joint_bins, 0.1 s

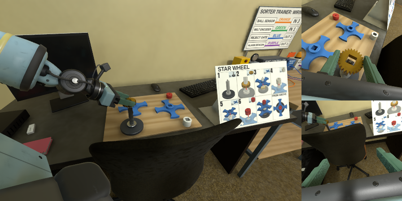R joints 88 40 -8 143 -91 86 19, 405 -132 276, 43 79 -44, 88 -47 1, 110. L joints 53 134 -38 135 -36 -4 -29, 465 427 162, 80 -18 -57, -23 -97 -1, 54. Torso joints 255. Base. Head 44 32. Camera 223 63 429, 61 59 -53, 70 -71 0

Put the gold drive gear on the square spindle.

128 128 128 128 128 128 128 255 126 127 127 129 127 125 127 102 128 128 128 128 128 128
